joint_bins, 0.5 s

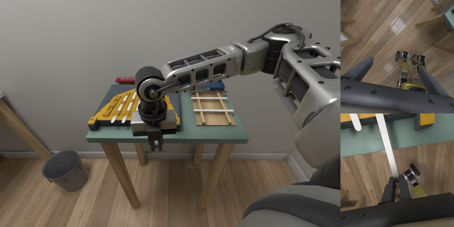R joints 96 45 -104 119 -90 80 -80, 368 -151 43, -2 1 -100, -45 -89 0, 11. L joints 147 59 -110 108 -53 109 -129, 331 270 321, 0 0 -100, 0 -100 0, 110. Torso joints 381. Base. Head -31 41. Camera 112 -44 413, 64 -39 -66, -52 -85 0

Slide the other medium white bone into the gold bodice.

124 124 129 59 138 128 61 0 127 129 127 130 127 127 129 255 131 128 128 128 128 128
